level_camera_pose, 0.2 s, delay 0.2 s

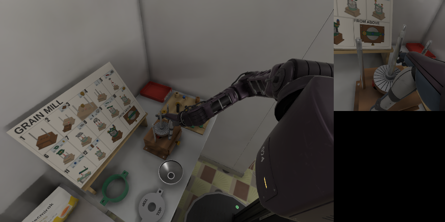R -39 612 439, -46 86 -21, -45 -3 89, 81, tips 13 -16 101, 21 116 87, 4 109 100, -13 109 94, -18 32 45. Base. Camera 742, -3 74 67, 100 4 0
R490653360454586479455497589081t500500500i500500500m500500500r500500500l500500500 B500500500

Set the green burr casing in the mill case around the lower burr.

Ri500501499m500501500r501500500
